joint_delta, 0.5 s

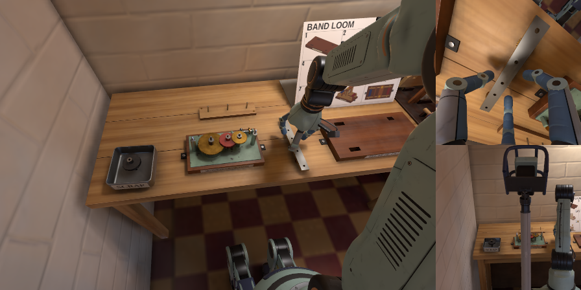R joints 14 11 114 4 44 -108, 397 -102 43, 0 0 -100, -1 100 0, 57, tips 0 -36 146, 32 18 147, -31 18 146. Torso joints 158. Base. Camera 51 200 575, 55 -8 -83, -14 -99 0

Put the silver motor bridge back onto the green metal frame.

R499521510502468498501i500500500m500500500 B500500500
